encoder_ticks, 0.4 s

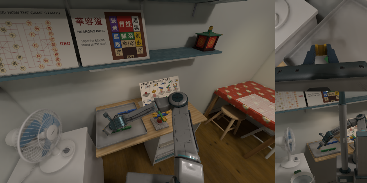R joints 12 74 73 121 -123 39 -119, 428 418 68, 23 62 -75, 93 -36 -1, 27. Torso joints 551. Base. Camera 11 155 746, 80 5 -60, 6 -100 0
2189,2891,2882,3430,648,2491,697,27,551,0,0,2048

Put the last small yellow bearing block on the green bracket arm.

2345,2828,2930,3507,681,2506,733,17,550,0,0,2048
